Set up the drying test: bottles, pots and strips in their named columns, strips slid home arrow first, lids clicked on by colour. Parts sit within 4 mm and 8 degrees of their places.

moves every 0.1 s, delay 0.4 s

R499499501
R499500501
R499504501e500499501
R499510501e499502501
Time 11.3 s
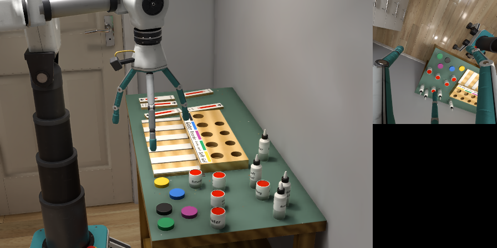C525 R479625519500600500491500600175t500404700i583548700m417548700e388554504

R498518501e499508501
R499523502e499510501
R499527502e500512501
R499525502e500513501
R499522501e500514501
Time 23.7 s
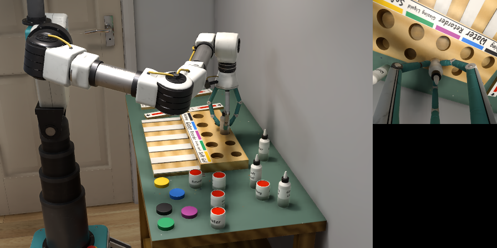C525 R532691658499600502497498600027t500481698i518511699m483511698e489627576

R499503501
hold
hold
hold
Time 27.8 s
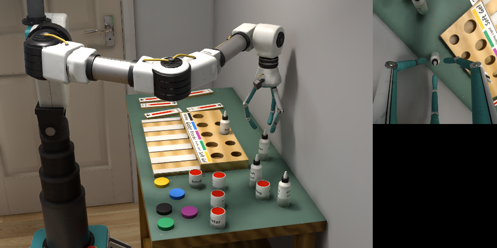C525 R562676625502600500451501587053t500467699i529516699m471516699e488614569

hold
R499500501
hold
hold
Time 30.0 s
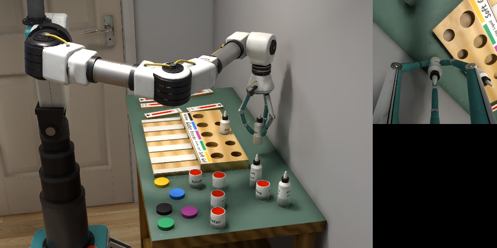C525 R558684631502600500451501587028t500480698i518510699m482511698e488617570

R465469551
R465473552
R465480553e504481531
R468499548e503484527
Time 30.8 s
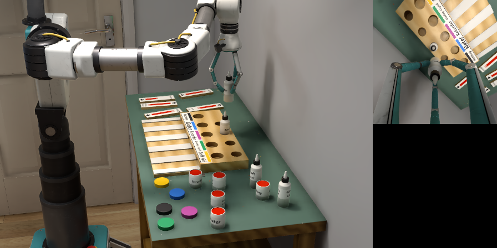C525 R534660670502600500451501587028t500480698i518510699m482511698e493606587

R499546500
R499528500
Ri482491494
hold
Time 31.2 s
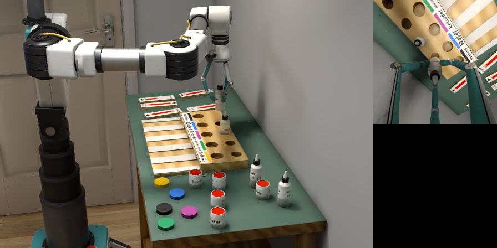C525 R528673678502600500451501587028t500480698i518510699m482511698e493609593

hold
hold
R499500501
R499502501
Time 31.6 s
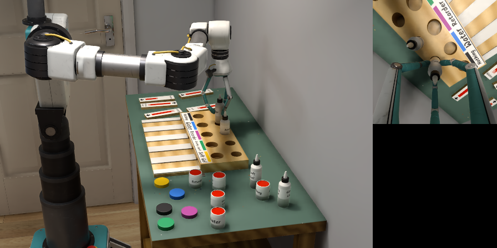C525 R528686678502600500451501587028t500480698i518511699m482511698e493616592

R499504500
R499505500
R499505500
R499505501t500512497i483490494m518490494
R499505501
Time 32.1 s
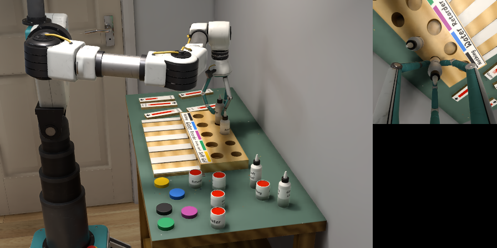C525 R528686678502600500451501587028t500480698i517511699m482510698e493616592

R499505501
R499506501
R499506501
R499506501
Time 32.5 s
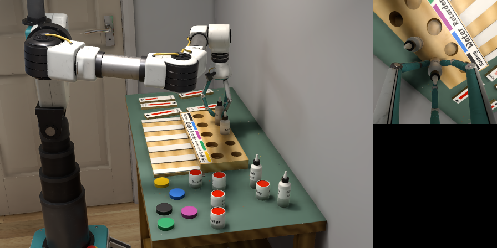C525 R528689677502600500451501587028t500480698i518511699m482511698e493618592

R499505501
R498506501
R498505501e500500500
hold
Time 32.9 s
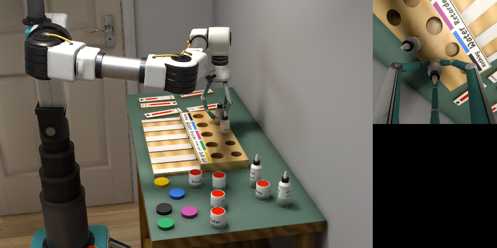C525 R528691678502600500451501587028t500480698i518511699m482511698e493619592

hold
R499500500
hold
hold
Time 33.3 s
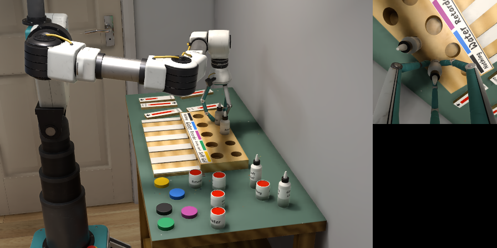C525 R528694678502600500451501587028t500480698i518511699m482511698e493620592

R499499501t500508498i487493496m513493496
Rt500502499i496498499m504498499
R499498501t500499500i501500500m499500500
Rt500499500i501501500m499501500
Rt500498500i502501500m498501500
R499496501t500498500i502501500m498501500
R499485501t500493500i505503500m495503500
R499471501t500491500i508504500m492504500
R499454500t500492501
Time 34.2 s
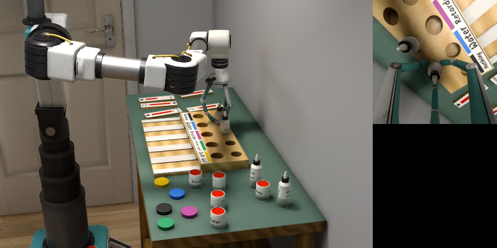C525 R528694678502600500451501587032t500478699i520512699m480512699e493619592

R501444496
R505445483t500498501m498501501
R510453467t500499500e497476474
R515468451e495483464
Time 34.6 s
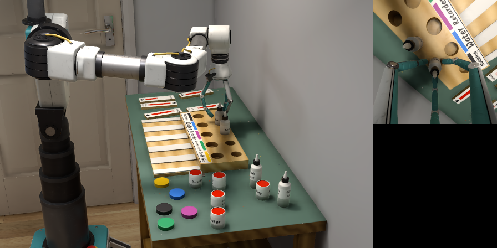C525 R528687678502600500451501587047t500470699i526515699m474515699e493617592

R518481443500500501500e492491458
R520493439e490499456
R521499439e488502457
R520502438e488503460
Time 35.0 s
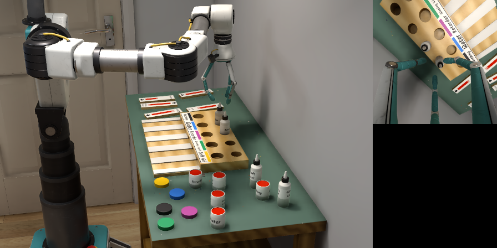C525 R531669670502600500451501587053t500467700i528516699m471517700e493608588

R520502439e487503463
R519503439e486504465
R520503439e486503468
R520503438
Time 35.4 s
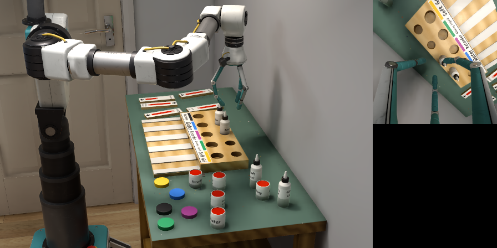C525 R537666650501600501451500587053t500467699i528516699m471517700e489606572

R520503438
R520502439499500500500
R519502439
R520502439e490500483
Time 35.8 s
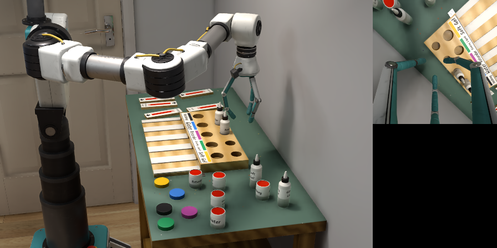C525 R546668625501600501451500587053t500467699i528516699m471517700e484607558

R520503438e491499485
R520503438500500500500e492499488
R519502438
R519502439499500500500
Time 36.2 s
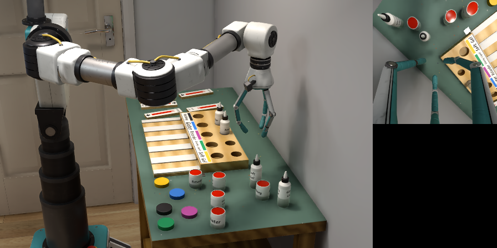C525 R553669602501600500451500587053t500467699i528516699m471517700e479608549

R519503440
R517502448
R513501458
R507500475
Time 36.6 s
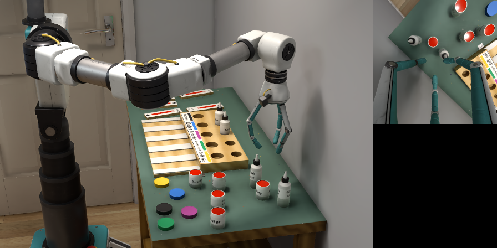C525 R561671579500600501451499587053t500467699i528516699m471517700e475608544

hold
hold
hold
hold
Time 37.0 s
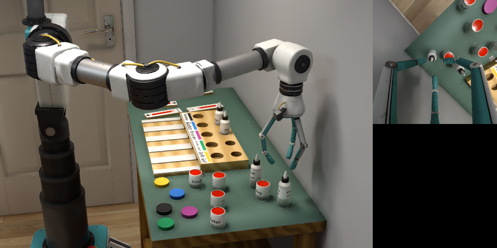C525 R566672562500600500451500587053t500467699i528516699m471517700e476608544

hold
hold
R498497501
hold
hold
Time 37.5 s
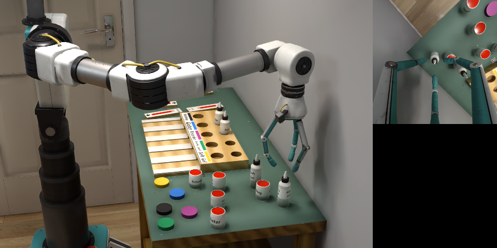C525 R567672559500600500451500587053t500467699i528516699m471517700e476608544

hold
R499514501
R499529501e502511502
R498545501e502518502
R499547501e502520503
R498543501e501518503
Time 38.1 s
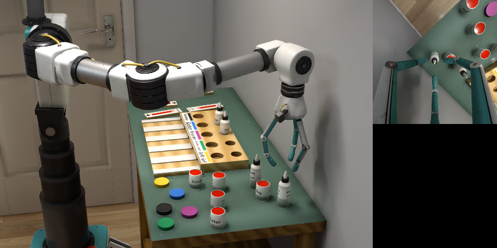C525 R567672559500600500451500587053t500467699i528516699m471517700e476608544

R498533501e503516504
R498519500e502511503
Re502507503
hold
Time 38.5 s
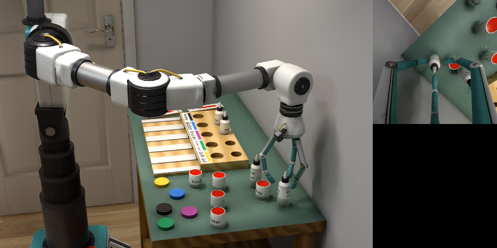C525 R567688559500600500451500587053t500467699i528516699m471517700e475613544

hold
hold
Rt500503500i498499501m503498500
Rt500508500i494496501m508496500
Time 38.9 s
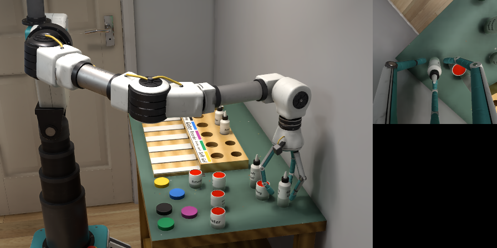C525 R567695559500600500451500587053t500467699i528516699m471517700e475617545

Rt500512500i490494500m511494500
Rt500503499i496498499m504498499
Rt500508498i490494497m510494497
Rt500503500i497499500m503498500
Rt500506500i494497499m507496499
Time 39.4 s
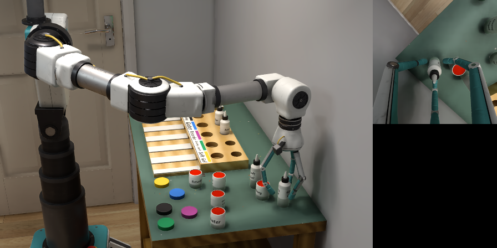C525 R567695559500600500451500587043t500472699i525514700m476514700e475617544

Rt500510498i488493497m513492496
R499497502t500514495i482489493m519488492
R499487507
R500475516m518489493
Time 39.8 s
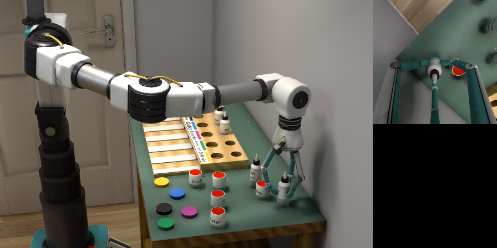C525 R567695559500600500451500587030t500478699i518511699m481511699e475617544

R500468532500500500500i483491494
R499469548
R497477560e513491519
R494483564e514493520
